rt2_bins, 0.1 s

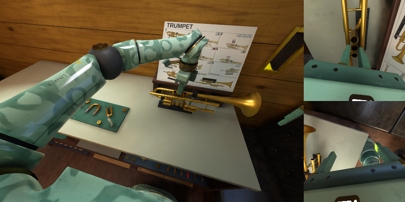R 360 -360 240, -1 0 -100, -87 -50 1, 110. L 551 -18 176, 0 0 -100, 97 -25 0, 22. Base. Head 15 48. Camera 145 20 525, 65 17 -74, 26 -97 0

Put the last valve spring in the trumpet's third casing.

0 128 128 128 128 128 128 0 128 128 132 128 128 128 192 128 128 128 128 128
